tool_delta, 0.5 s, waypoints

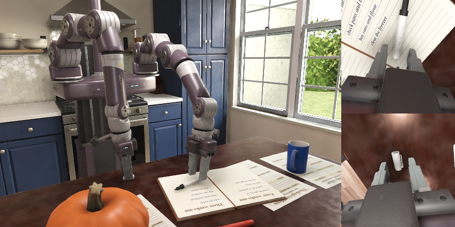R -162 390 810, 7 100 3, 38 0 -92, 40. L 82 383 774, -12 99 -9, -62 0 79, 40. Camera 421, 0 22 98, 100 2 0

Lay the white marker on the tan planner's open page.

R485486417500500500554 L485518415501500500554
